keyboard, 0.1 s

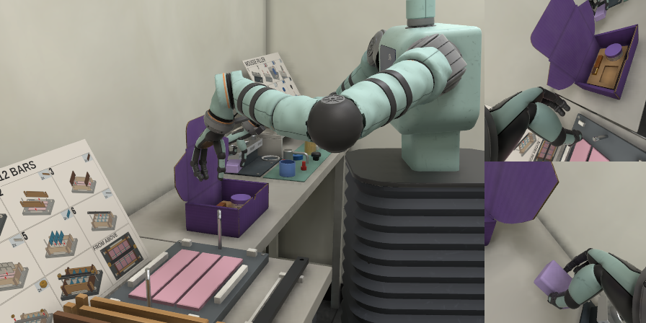R -33 456 1654, -3 100 0, -97 -3 25, 25, tips 13 12 104, 14 63 105, 6 37 55. L -71 353 1182, 8 98 -17, 71 -18 -68, 38, tips 13 -14 105, 18 -64 106, 3 -65 106. Base. Camera 1335, 0 26 96, 100 1 0

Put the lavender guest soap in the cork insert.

R> d13 r9 s22 e1 x15 middle 0 1 -1
